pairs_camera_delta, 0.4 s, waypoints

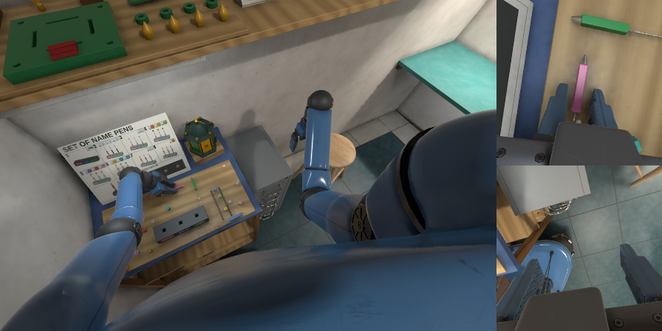R 227 -88 860, 0 50 87, 94 -31 18, 94. L -349 106 975, 38 29 88, 44 78 -45, 28. Base. Camera 927, 0 -50 -87

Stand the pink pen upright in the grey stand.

R: position x=+0 y=+0 z=+0 | L: position x=+0 y=+1 z=+3 rotation rx=+0.1 ry=-0.1 rz=+0.1 grip=-21 | base forward=+0 left=+0 turn_left=+0.0
